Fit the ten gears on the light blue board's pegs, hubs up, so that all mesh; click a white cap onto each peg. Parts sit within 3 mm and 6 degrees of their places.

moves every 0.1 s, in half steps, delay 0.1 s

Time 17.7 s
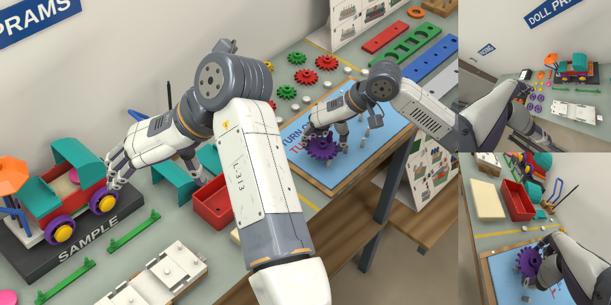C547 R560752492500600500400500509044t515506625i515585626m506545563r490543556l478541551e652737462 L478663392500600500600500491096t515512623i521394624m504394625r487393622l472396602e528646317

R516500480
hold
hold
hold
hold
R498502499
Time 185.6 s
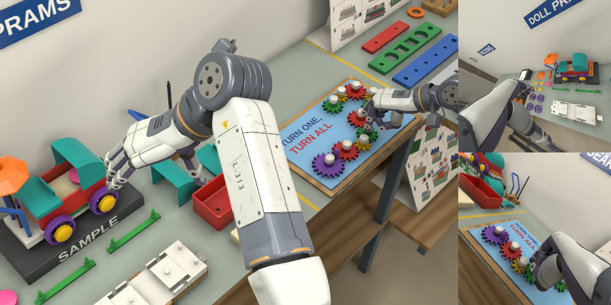C547 R589751508471595506414471542000t521544580i517550625m506544574r490540566l478538560e687715443 L478663393500600500600500491096t515512623i521394624m504394625r487393622l472396602e528646317

R515506532500514500500
R511512524500514500500
R507520513i500499500
R503524505i500498500
R502526501i500499500
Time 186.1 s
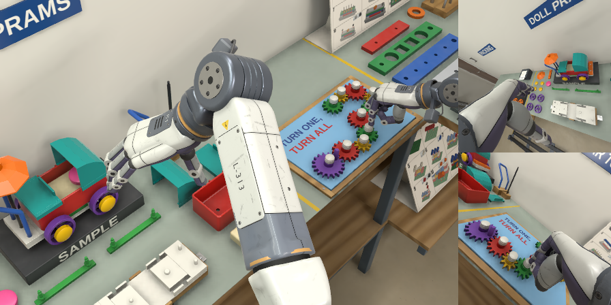C547 R592752514471595508419471550000t521544580i517547624m506544574r490540566l478538560e686716443 L478663392500600500600500491096t515512623i521394624m504394625r487393622l472396602e528646317

R502530501500500497500i500501500
R500530503
Ri500502501
R502528501i500501500
hold
Ri499503501
R502518501
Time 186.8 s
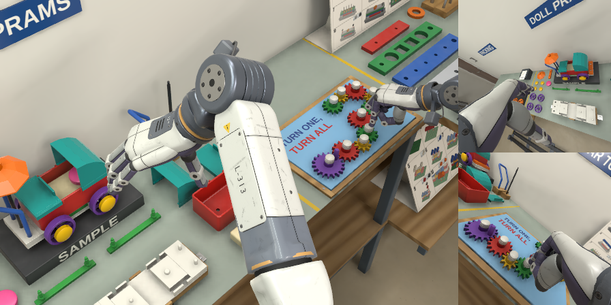C547 R592753514470595510419469550000t521544580i518546624m506544574r490540566l478538560e686716443 L478663391500600500600500491096t515512623i521394624m504394625r487393622l472396602e528646317

R502502501
R500492510i499503501
R495488522
R495488529500504500500i500501500
R493492531500514500500i500499500
